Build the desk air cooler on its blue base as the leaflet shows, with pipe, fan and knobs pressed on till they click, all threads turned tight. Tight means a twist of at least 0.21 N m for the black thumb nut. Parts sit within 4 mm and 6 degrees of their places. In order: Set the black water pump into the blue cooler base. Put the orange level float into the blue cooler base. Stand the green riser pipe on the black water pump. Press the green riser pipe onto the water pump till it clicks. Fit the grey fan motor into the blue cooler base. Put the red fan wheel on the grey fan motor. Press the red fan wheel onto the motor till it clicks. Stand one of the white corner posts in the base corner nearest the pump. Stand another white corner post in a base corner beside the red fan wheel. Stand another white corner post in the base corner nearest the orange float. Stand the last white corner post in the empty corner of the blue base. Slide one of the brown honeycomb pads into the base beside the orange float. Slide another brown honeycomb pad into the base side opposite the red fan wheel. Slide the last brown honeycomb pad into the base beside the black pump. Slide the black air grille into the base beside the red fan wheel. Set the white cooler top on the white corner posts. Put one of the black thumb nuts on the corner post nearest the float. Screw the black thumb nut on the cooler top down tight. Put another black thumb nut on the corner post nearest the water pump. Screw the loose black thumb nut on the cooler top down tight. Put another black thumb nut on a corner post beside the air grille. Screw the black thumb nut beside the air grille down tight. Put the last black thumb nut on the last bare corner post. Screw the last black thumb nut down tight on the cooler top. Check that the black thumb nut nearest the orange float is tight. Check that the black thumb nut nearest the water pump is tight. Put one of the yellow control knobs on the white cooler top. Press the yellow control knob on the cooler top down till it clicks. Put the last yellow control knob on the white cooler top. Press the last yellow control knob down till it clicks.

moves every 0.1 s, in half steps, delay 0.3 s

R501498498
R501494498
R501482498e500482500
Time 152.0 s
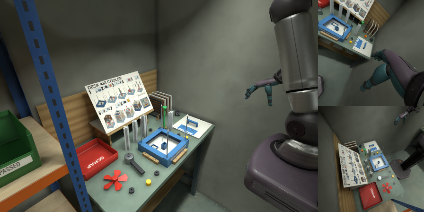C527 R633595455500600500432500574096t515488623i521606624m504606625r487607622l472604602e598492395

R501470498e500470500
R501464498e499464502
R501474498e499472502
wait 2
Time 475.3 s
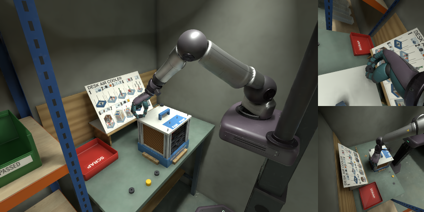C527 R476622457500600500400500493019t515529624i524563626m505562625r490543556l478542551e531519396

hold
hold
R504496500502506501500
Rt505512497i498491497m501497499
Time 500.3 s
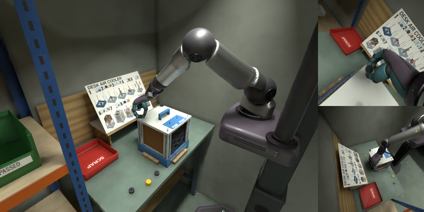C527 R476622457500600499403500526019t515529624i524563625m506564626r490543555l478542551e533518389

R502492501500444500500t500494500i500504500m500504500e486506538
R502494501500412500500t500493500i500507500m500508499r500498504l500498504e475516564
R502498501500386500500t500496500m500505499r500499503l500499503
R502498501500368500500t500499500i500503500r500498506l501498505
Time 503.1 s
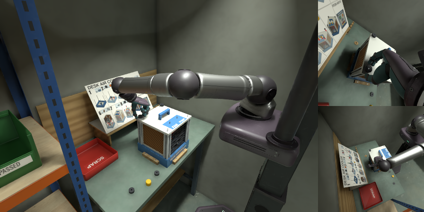C527 R476621457500600500576500565035t515522624i524571625m506571625r490540566l479539560e523548383

hold
Rt500505500i500495500m500495500
hold
R504500500t500505500i500495500m500495500
Rt500504500i500495500m500495500
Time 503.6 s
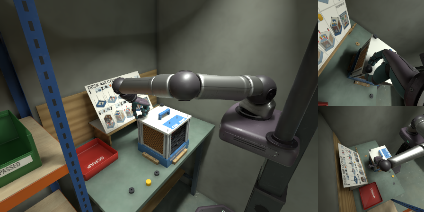C527 R476621457500600500574500567034t515522624i524571625m506571625r490540566l479539560e524549381

R504500500499504502500t500499500i500495500m500495500
R504500500499522502500i500495500m500494500
R503500502499550502500t500502499i500499499m500499499
R502500501500586500500t501511498i499497499m500498498r500500499l500500499
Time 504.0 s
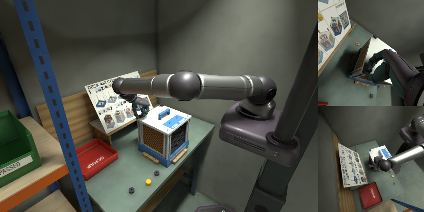C527 R476622457500600500574500567023t515526625i524565626m506564626r490540566l479539560e524549381

R500500500500616500500t501517496i499495498m500495497r500500497l501500497
R502498501498636499500t502519495i499492498m499492497
R506498501498646499500t503517495i499491497r500500497l501501497
R506498501498650499500m499491496r500500497l501501497e491492645
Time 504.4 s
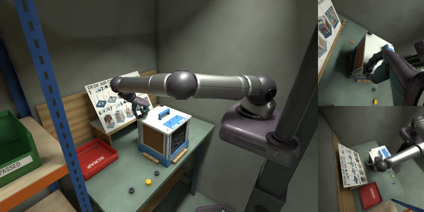C527 R476622457499600500589501545021t514527624i524564625m507564625r490540565l478539559e522550387

R506498501498652499500r500500497e503470630
R504496500497654501500m500491497r500500497l500500498
R504496500497654501500
R504496500497654501500i498493498m500492497r500501497l500500498
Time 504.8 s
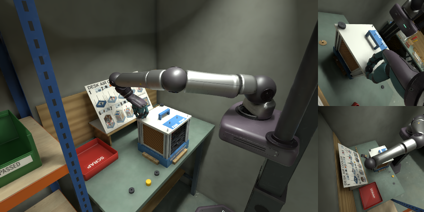C527 R476622457499600501596501473020t514528624i524562625m506563625r490540561l479540555e518553407

R504496500497654501500
R504496500497656501500
R504496500497656501500t504517495r499501499l500501499
R504496500497656501500
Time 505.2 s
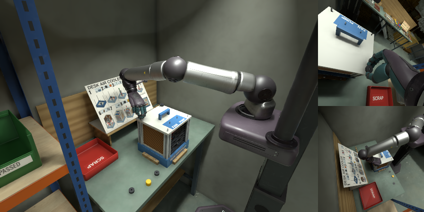C527 R476622457500600501549501413020t514528624i524563625m506563625r490541558l479540553e519546420

R504498500499654502500
R504498500500654500500i499492498r500501499l500501499
R505496499500648500500
R507496500500612500500
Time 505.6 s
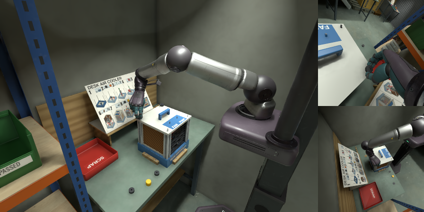C527 R476622457500600500471500404020t515528624i524563625m506563625r490542557l478541552e522535418

hold
hold
hold
hold
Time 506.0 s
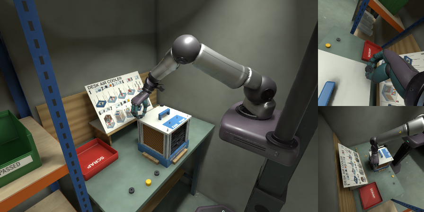C527 R476622457500600500416500445020t515528624i524562625m506563625r490542556l478542551e526524408

hold
R504494500500498500500t503512497i499494498m500493498r500501500
R504490500500490500500t501504499i500498499m500498499r500501500
R504490500500470500500t500499500i500501500m500501500r500499500
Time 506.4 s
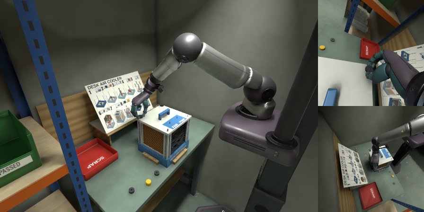C527 R476622457500600500412500452020t515528624i524563625m506564625r490542556l478542551e527523405

R503492499500450500500t500497500i500503500m500503500r500499500
R503494499500438500500t500495500i500505500m500504500
R503498502500436500500t500494500i500507500m500507499r500499504l500499504
R503502502500442500500t500497500m500505499l500499503
R504504500499450502500m500503500r500499507l501498505
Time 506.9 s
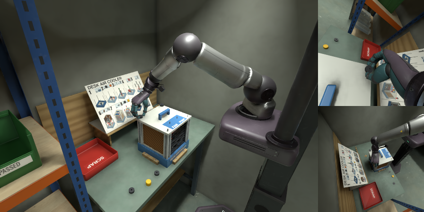C527 R476621457500600500418500443024t515526624i524565626m506566626r490542556l478542551e527523407

R504502500499464502500l500500503
Rr500500504l500500503
Rr500500502l500500502
Rr500500502
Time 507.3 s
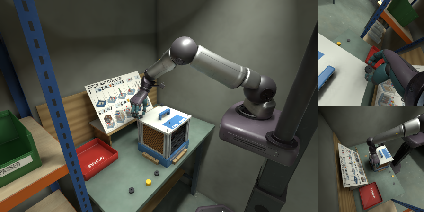C527 R476621457500600500440500420035t515522624i524571626m506572625r490541561l478540554e525527413

Rl500500501
Rl500500501
hold
R502500501e507488516
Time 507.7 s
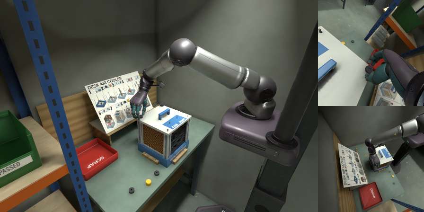C527 R476621457500600500448500415035t515522624i524572626m506572625r490540566l478540558e525528415

Re516470531
Rl501499501e525456548
Re531450556
Re535452561
Re536456564
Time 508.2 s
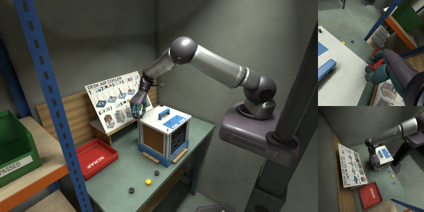C527 R476622457500600500447500415035t515522624i524572626m506572625r490541566l478540559e525527416

Ri499498500m500499500e538460565
Rt500504500i499494500m500495500e529472553
R502498501m500495500
Rt500504500i500494500m500495500
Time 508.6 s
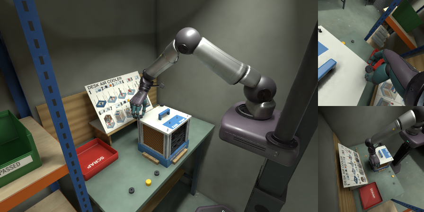C527 R476622457500600500447500415035t515522624i524572626m506572625r490540566l479539560e530519425

R501500498501500498500t500504500i500494500m500495500
R503500499501514498500i500499500m500495500
R503500499500538500500t500504500m500494499e517476499
R503500502500570500500t501506498i499494498m500497498
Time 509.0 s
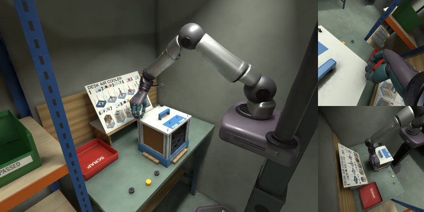C527 R476622457500600500448500415025t515526624i524566626m506566625r490540566l479539560e534516431

R503498499500598500500t502518494i499487496m499492496r500500497l500500498
R503498499500620500500t503525491i498484495m499490495l501500497
R503496499502632501500t504522493i498486496r500500497
R504496500502638501500t506526491i497486495m500491496r500500497l501501497
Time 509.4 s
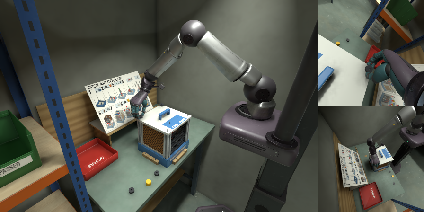C527 R475622457500600500431500427020t514528624i524564626m506563625r490540566l479539559e535513431

R504496500502640501500t507529489i497485495m500490496r500500497
R504498500500640500500t508533487i497484494m500489495r500500497l500500498
R504498500500640500500r500500497l500500498
R504498500500640500500t510532487l500500498
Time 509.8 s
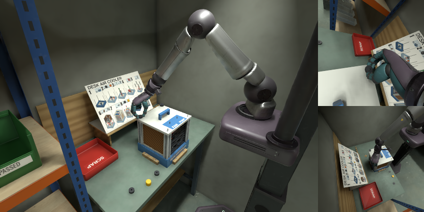C527 R475622457500600500401500486018t512528624i524561625m506561624r490540562l479540556e541505423

R503496499502640501500m499488495r500501497l500501498
R503496499502626501500
R504496498502602501500t513532487l500501499
R504498498500578500500m499487494r499501499l500501499
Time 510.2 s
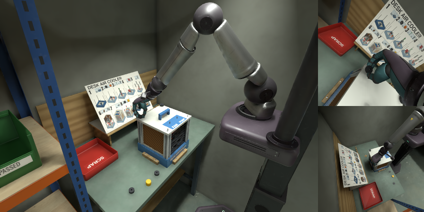C527 R476622457500600500416501555017t510529623i524561625m507561624r491540559l479540553e544500414

R504498498500564500500
R504498498500548500500t516532487r499501499l500501499
hold
Rt518532486m499485493r500501499
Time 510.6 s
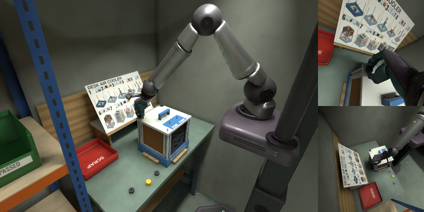C527 R476622457500600500456500590017t508530623i524560625m506562625r490542557l478541551e543501413

hold
hold
Rt519532486i496483493
Rt517530487i496484493m499485493
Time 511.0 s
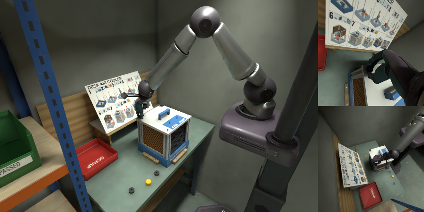C527 R476622457500600500470500596017t508530623i524561625m507563625r490542556l478542551e541503412

Rt510515496i498492497m499493497
Rt499500500i501500500m499500500
Rt500498500i501502500m500502500
Rt501496500i500504500m500504500
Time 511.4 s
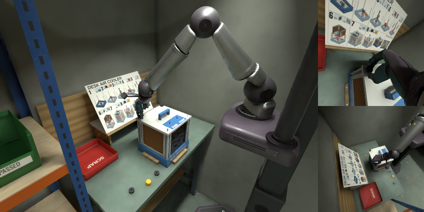C527 R476622457500600500471500596017t508530623i524561625m507563625r490543556l478542551e541503412

Rt504491500i500511500m500509500r500499502l500499502
Rt506491501i499511500m500509500r500499503l500499503
Rt505495501i499506500m500504500r500498507l501498506
Rt504499501r500500505l500499504
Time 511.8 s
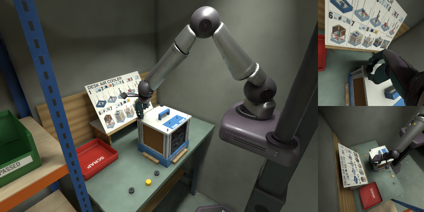C527 R476622457500600500471500596024t508527623i525565625m506567625r490543556l478542551e541503412

R504478498t502501500r500500503
R502446492500496500500r500500502l500500502
R501426461500478500500t501501500r500500502
R499426417500452500500r500500502
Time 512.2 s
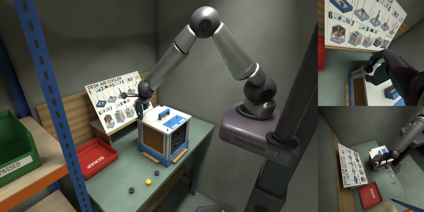C527 R476622457500600500471500596038t514520624i524573625m506573625r490541562l478540556e541503412

R496458376500430500500r500500502l501500501
R493500350500418500500
R492544340500416500500
R494576341500416500500r500499501l500499501
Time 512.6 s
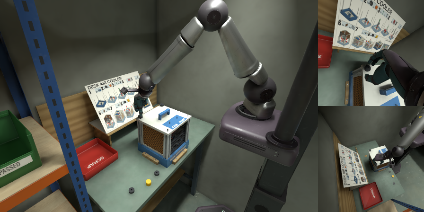C527 R475613450500600500459500591037t515521624i524573625m506573625r490541564l478540558e547497411

R496582364498428499500
R499572394498442499500e474548393
R505560426497458498500e482558379
R506548445498468499500e495580340
